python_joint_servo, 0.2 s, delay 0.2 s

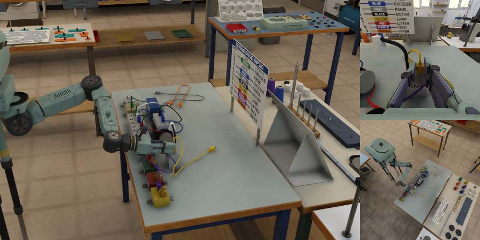R joints -26 103 101 113 -20 -85 76, 864 -206 110, 97 6 -23, 6 -100 1, 18. Torso joints 580. Base. Camera 632 -1668 1060, 16 86 -49, 98 -18 1
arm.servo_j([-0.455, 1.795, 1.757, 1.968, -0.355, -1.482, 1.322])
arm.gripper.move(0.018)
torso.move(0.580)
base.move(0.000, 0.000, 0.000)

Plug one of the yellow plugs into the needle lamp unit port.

arm.servo_j([-0.451, 1.779, 1.762, 1.957, -0.382, -1.469, 1.334])
arm.gripper.move(0.008)
